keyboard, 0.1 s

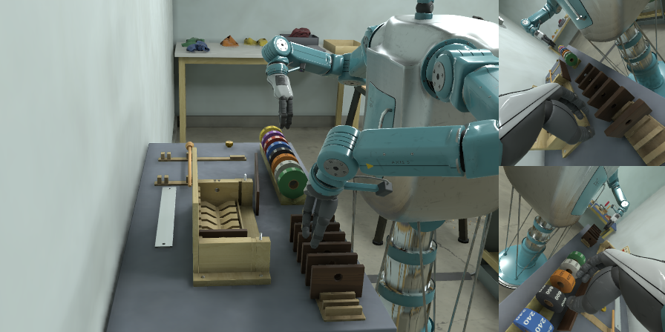R 111 427 1592, 0 100 0, 10 0 -100, 40, tips 15 19 124, 24 74 125, 6 74 125. L 132 473 944, -14 99 -4, 10 -3 -99, 24, tips 15 -27 124, 24 -66 125, 7 -66 125. Base. Camera 601, 1 34 94, 100 -3 0

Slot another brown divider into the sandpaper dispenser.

L> d10 f8 s5
